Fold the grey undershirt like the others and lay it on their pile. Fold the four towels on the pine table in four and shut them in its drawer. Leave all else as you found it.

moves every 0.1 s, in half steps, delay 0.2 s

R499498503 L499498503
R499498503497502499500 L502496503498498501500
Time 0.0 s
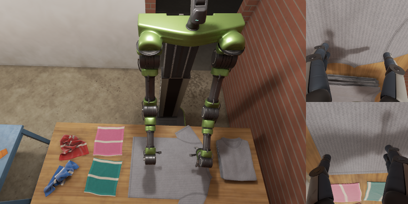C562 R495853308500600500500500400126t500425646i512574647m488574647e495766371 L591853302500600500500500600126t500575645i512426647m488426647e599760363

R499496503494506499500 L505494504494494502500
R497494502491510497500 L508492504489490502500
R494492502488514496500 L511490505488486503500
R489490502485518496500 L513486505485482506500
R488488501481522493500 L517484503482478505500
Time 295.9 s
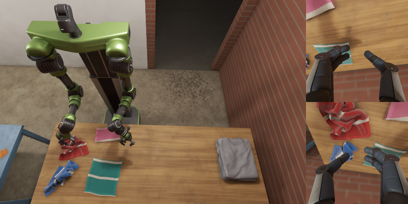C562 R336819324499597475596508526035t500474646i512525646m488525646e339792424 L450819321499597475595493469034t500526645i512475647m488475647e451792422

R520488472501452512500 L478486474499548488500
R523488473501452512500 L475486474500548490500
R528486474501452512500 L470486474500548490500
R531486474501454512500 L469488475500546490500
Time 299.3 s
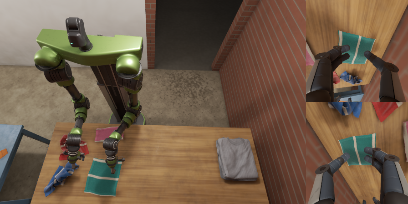C562 R366814287497598480525520595035t500474646i512525646m488525646e357792398 L431814280498598480503480402034t500526645i512475647m488475647e461792386

hold
hold
hold
hold
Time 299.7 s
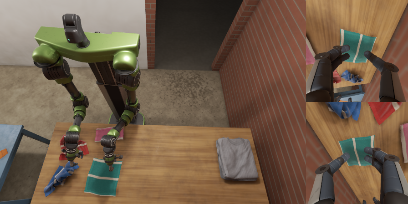C562 R363813291498598479525521594035t500474646i512525646m488525646e356792398 L428812284498598479503479402034t500526645i512475647m488475647e461792386

hold
hold
hold
hold
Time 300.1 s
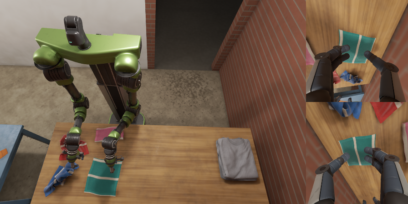C562 R364813289497598480525520595035t500474646i512525646m488525646e356792398 L429813282498598479503479402034t500526645i512475647m488475647e461792386

hold
R503502501 L503502501
R501510502e500512500 L501510502e500512500
R501526504e500528500 L501526504e500528500
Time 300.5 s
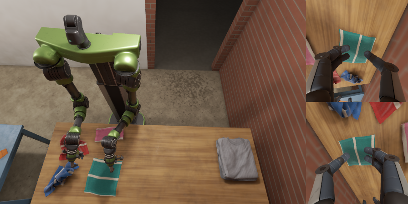C562 R364813290497598479525521595035t500474646i512525646m488525646e356792398 L428813282498598479503479402034t500526645i512475647m488475647e461792386

R499542506e500544500 L499542506e499544498
R499556503e500552500 L499558503e500552500
R500562500e498554501 L498562501e501554502
R500564500e498554501 L500562500e501554502
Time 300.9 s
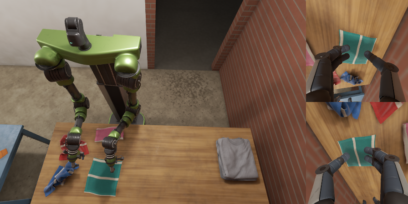C562 R364817290497598479525521595035t500474646i512525646m488525646e356795398 L429817282498598479503479402034t500526645i512475647m488475647e461795386

R499558503e500554500 L501556502e500554500
R499552503e500554500 L501552502e500554500
R499548503e501554497 L499550503e499554498
R501550502e501554497 L499550503e499554498
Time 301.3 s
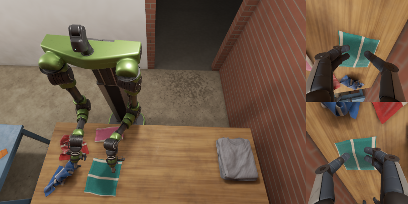C562 R364828289497598480525520595035t500474646i512525646m488525646e356805398 L429828282498598479503479402034t500526645i512475647m488475647e461805386

R501554502e501554497 L499554503e499554498
R501554502e500554500 L501554502e499554498
R501552502e499554498 L501552502e499554498
R499544503e501554497 L501544502e498554497
